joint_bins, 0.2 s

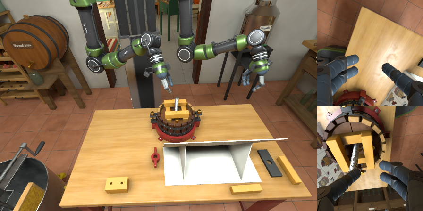R joints -57 -12 132 -30 -89 -108, 312 65 252, 6 36 -93, -97 25 3, 32, tips 0 -25 146, 12 24 146, -12 24 147. L joints 50 -1 117 27 -85 140, 382 495 215, 0 1 -100, 100 8 0, 40, tips 0 29 146, 12 -27 147, -12 -28 147. Torso joints 716. Base. Camera 918 -138 730, -71 17 -68, 26 96 -3

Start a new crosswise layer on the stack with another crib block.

128 128 128 128 128 128 63 128 128 128 128 128 128 128 128 128 128 128 128 128 128 128 81 128 128 128 128 128 128 128 128 128 128 129 151 120
